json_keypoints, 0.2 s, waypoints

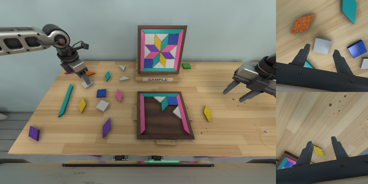R 330 -380 952, -1 0 -100, -63 -78 0, 47. L 456 272 905, 0 0 -100, -65 -76 0, 60. Base. Head 0 55. Camera 112 0 1281, 57 0 -82, 0 -100 0
{"right": {"points": [330.4, -380.1, 1072.3, 350.9, -353.5, 952.3, 308.7, -406.1, 952.4]}, "left": {"points": [456.2, 272.7, 1024.7, 430.3, 242.0, 904.7, 482.7, 302.7, 904.7]}, "base": [0.0, 0.0, 0.000], "head": [0.001, 0.960]}

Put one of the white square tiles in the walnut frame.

{"left": {"points": [455.2, 272.7, 1014.7, 429.3, 242.0, 894.7, 481.7, 302.7, 894.7]}, "base": [-0.1, 0.0, 0.000]}
